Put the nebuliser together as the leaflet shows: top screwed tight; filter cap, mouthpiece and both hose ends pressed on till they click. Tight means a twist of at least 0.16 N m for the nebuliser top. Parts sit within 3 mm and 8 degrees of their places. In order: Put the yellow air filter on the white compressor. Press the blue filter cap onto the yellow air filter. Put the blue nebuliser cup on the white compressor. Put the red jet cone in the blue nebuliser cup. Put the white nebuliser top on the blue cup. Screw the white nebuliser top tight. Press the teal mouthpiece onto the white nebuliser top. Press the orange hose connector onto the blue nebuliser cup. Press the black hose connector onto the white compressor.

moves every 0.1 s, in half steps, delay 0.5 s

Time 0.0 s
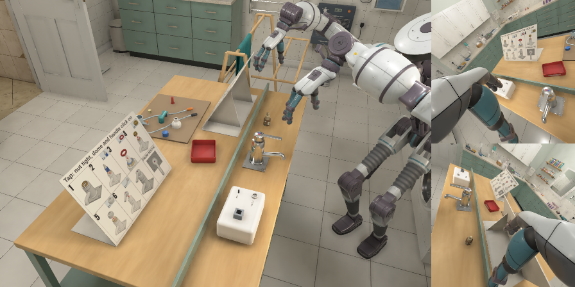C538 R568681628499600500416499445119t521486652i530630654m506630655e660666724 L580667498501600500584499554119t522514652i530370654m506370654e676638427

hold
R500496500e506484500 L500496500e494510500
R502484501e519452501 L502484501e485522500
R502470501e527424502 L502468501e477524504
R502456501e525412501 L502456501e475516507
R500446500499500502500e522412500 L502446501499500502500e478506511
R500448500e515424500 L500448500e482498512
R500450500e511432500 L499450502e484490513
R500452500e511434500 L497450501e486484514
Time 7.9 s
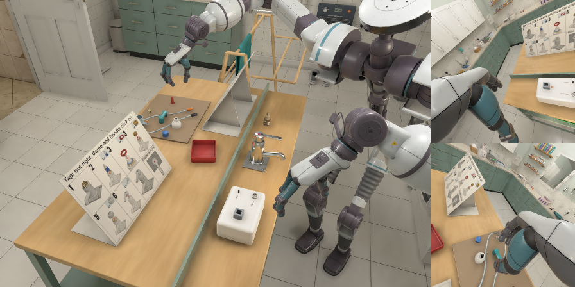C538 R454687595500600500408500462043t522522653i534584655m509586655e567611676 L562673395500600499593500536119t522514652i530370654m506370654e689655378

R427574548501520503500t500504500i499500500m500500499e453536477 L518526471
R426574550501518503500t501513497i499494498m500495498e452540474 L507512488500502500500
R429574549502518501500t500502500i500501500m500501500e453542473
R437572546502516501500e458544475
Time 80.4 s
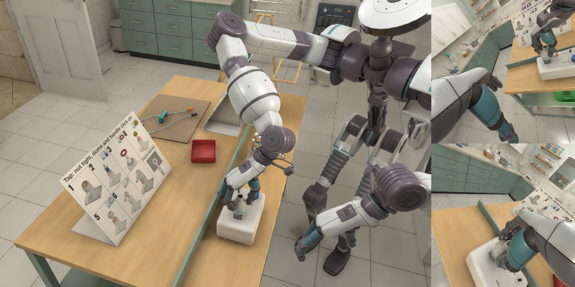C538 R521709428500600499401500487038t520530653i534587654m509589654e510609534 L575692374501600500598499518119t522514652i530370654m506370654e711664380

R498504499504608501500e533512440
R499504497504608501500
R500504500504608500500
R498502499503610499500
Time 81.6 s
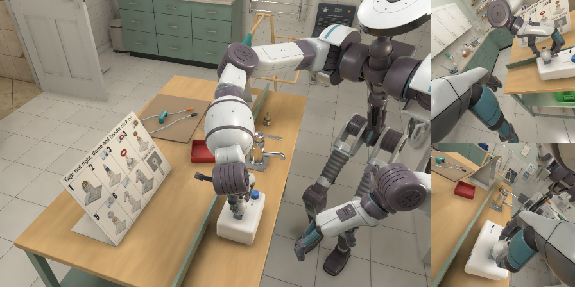C538 R521710428500600501555499583037t521530653i534587654m509589654e520626506 L575692374500600500598500518119t522514652i530370654m506370654e711664380

R502502501499564497500
R503502499497548497500
R503502499497542497500t504521495m499488496
R503502499498542499500
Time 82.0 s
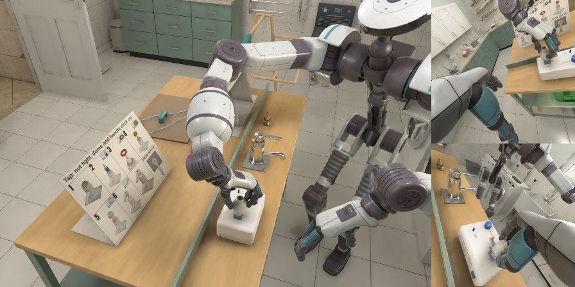C538 R521710428500600500598500522037t521530653i534587654m509588654e512629520 L575692374500600500598500518119t522514652i530370654m506370654e711664380

R503502499498542499500
R502504501498542499500t502520495i499491498m499490497
R503504499499542497500t502515497i499494499m500493498
R501504498499544497500t502510498i499496499m500495499e494476536
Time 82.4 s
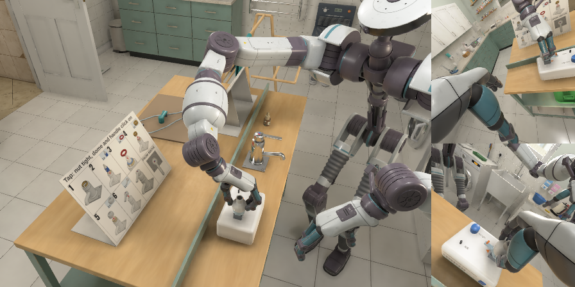C538 R521710428500600500597500477037t521530653i534587654m509588654e506627535 L575692374500600500598500518119t522514652i530370654m506370654e711664380

R501504498498542499500t503506500i500499500m500497500
R501504498498534499500t504504500i500501500m500498500
R501504498498524499500
R501504498500518500500
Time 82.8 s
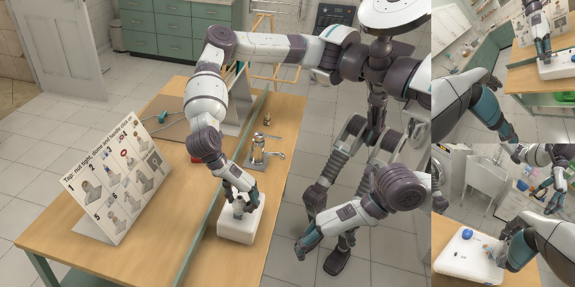C538 R521710429500600499587500450037t521530653i534587654m509587654e504624543 L575692375500600500598500518119t522514652i530370654m506370654e711664380

R502504501500514500500t505506499i499499500m499499499
R504504501500514500500
R504504501500516500500
R504504501500524500500
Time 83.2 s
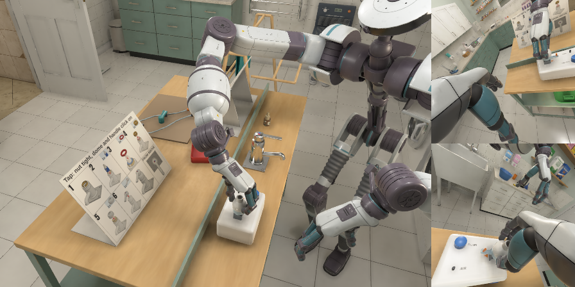C538 R521709428500600499571499429039t519528653i534587654m509587654e504619549 L575692375500600500598500518119t522514652i530370654m506370654e711663380

R504504501500532500500m501499500
R504504501500532500500
R504502501500524500500
R502504501500516500500t505507499m500498500
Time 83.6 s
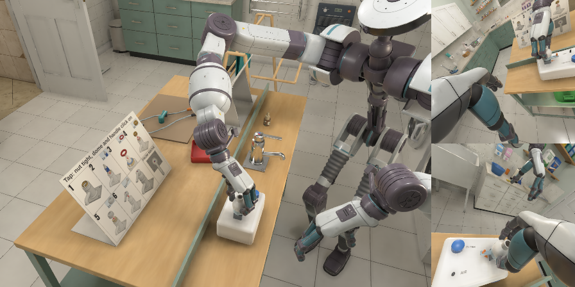C538 R521710428500600499563499422039t519528653i533588654m508587654e504616551 L575692374501600500598499518119t522514652i530370654m506370654e711663380

R503504499500514500500
R503504499500514500500
R503504499500514500500
R503504499500516500500t506509499i500497500m499496499
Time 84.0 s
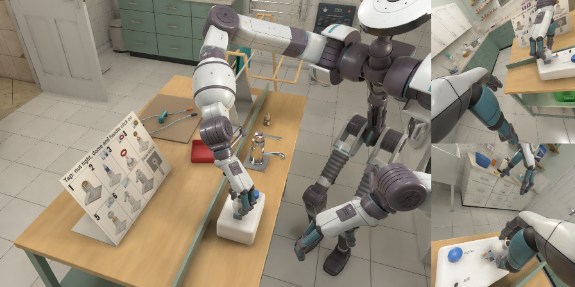C538 R521710428500600499547499412040t520528653i533588654m509587654e506609552 L575692375500600500598500518119t522514652i530370654m506370654e711663380

R502504501500516500500t506510499
R504504501502514501500t506511498i500496499
R504504500502514501500t507512498i499496499m500496499
R504504500500516500500t508513498i499495499
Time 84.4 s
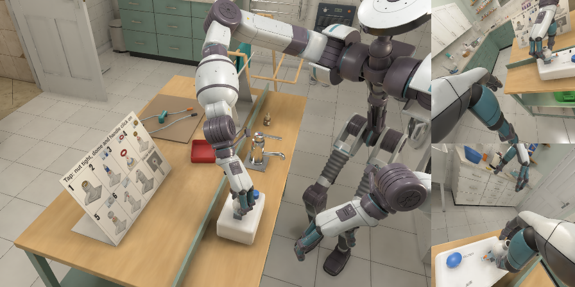C538 R521710428500600499538499407040t520528653i533588654m509588654e508604552 L575692375501600500598499518119t522514652i530370654m506370654e711663380

R504504500500516500500t508514498m500495498
Rt509515497i499495499m500495498
hold
Rt509516497i499494499m500494498
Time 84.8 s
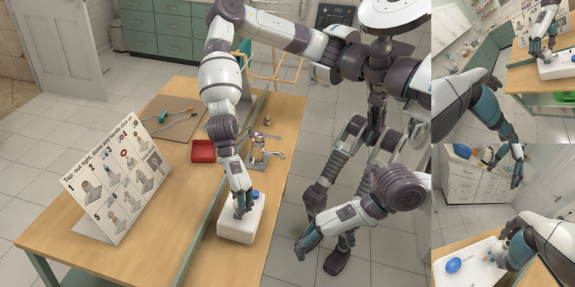C538 R521710428500600499529499404039t519528653i534588654m508587654e510599550 L575692375501600500598499518119t522514652i530370654m506370654e711663380

Rt509517496i499493498
R500500500500500500500t510518496m500493498
hold
Rt510519496i498491499m499492498
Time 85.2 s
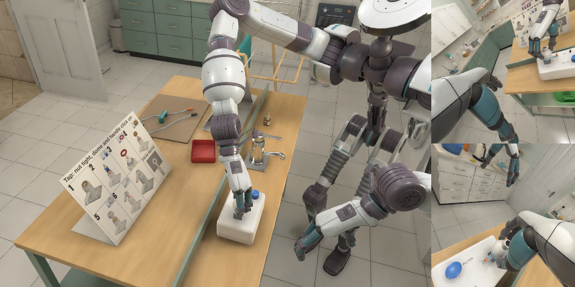C538 R521710428500600498521499402038t519529653i534587654m509586654e513593548 L575692375501600500598500518119t522514652i530370654m506370654e711663380

Rt509520495i498491498
R500500500500500500500
Rt509522495i498490498m500492497
hold
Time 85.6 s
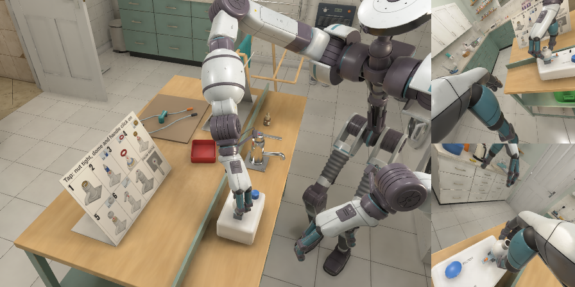C538 R521710428500600498521498402037t520529653i534588654m509586654e513593548 L575692374501600500598499518119t522514652i530370654m506370654e711663380

hold
hold
R500500500500500500500
hold
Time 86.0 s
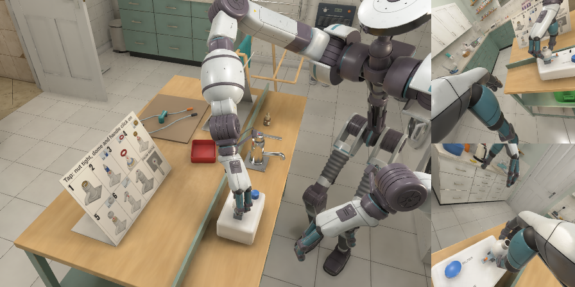C538 R520709428500600498522498402036t521530653i534588654m508585654e513594549 L575692374500600500598500518119t522514652i530370654m506370654e711663380

hold
hold
R505502498502502501500t506514497i499492498m500494498
R507506499t501503500i500498500m500499500
R507506499502500501500t500499500i500501500m500501500
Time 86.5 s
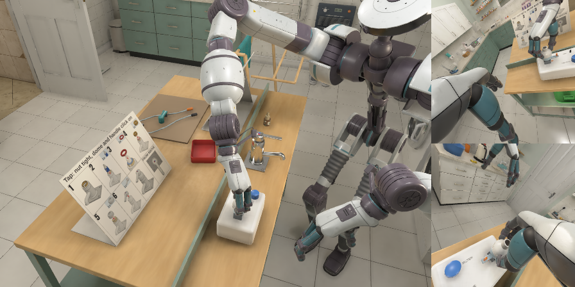C538 R520709429500600498522498403036t521530653i534588654m508585653e512594549 L575692374500600500598500518119t522514652i530370654m506370654e711663380

R506506500502492501500
R504506500502466501500i500502500m500501500
R502506501502440501500t502500500i500502500m500502500
R497506501502420501500t503498500i500504500m500504500
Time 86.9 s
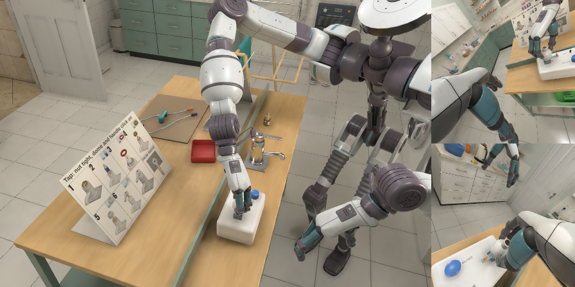C538 R520709428500600498523498403036t521530653i534588655m508585653e512595549 L575692374501600500598499518119t522514652i530370654m506370654e711663380

R497506501500410500500t501500500i500498500m501502501
R499504497501406498500i500495500m501502501
R501502498503408499500e506558427
R501500496503438499500i500495500m500501500
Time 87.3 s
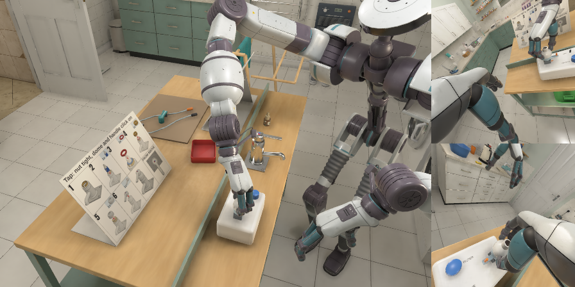C538 R522709428499600499532499405041t519527653i534589655m508587653e510599550 L575692374500600500598500518119t522514652i530370654m506370654e711663380

R501500498502472501500t500505500i499498500m500498500
Rt500514498i499495499m500494499
Rt501522495i498491497m500490497
Rt501523494i499489497m500489497
